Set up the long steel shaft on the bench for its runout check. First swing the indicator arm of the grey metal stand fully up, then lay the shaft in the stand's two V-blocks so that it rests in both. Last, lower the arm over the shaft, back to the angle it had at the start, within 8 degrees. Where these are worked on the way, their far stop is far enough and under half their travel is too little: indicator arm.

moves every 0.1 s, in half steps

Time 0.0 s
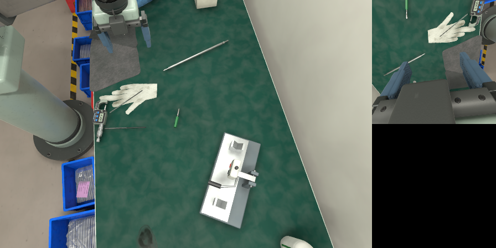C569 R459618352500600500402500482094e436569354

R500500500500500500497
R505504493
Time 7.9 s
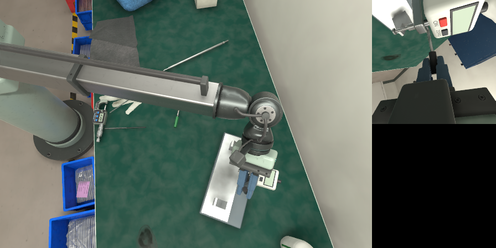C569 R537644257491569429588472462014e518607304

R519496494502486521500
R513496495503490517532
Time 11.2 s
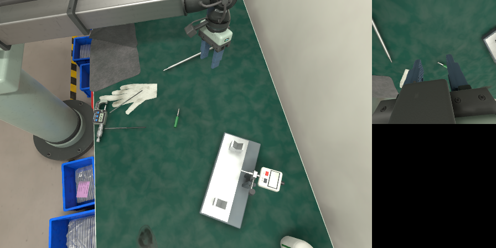C569 R516653368493598484561491421046e496600377

R474524606518516491500
R473526610517514492500
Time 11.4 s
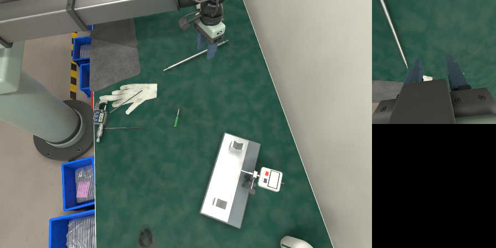C569 R513655380496599490556495417046e491602384

R474532606515512493500
R474538598512510494500
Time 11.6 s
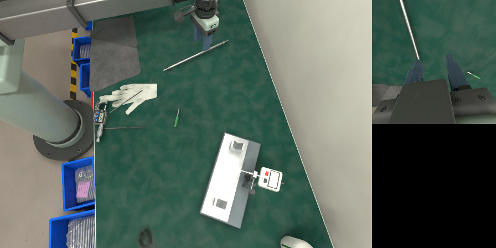C569 R511659392498600496552498415046e487604391

R479546580508506496500
R485550557504502498500
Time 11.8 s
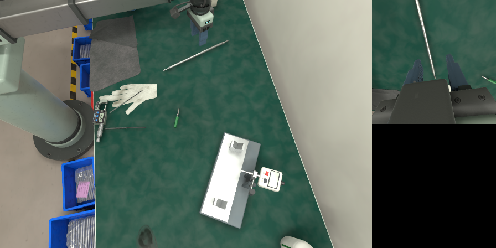C569 R508664401500600499550499413046e484609398

R491546530
R498538511
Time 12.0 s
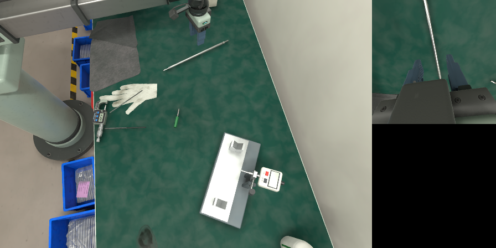C569 R507669405500600499549499413046e482614401

R500522500
hold
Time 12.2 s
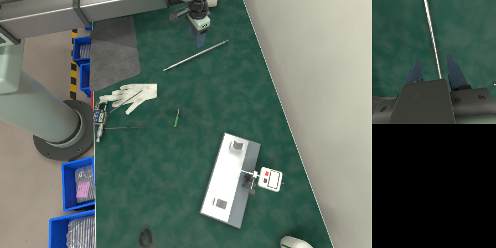C569 R507672405500600500549500413046e482616401

hold
hold
hold
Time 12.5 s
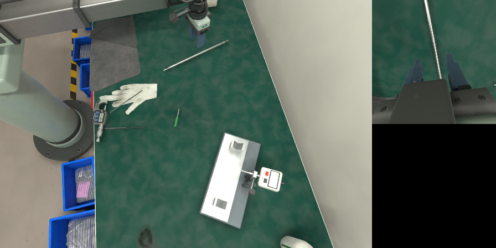C569 R507672405500600500550500413046e482616401

R503512499
R503530499500500500493
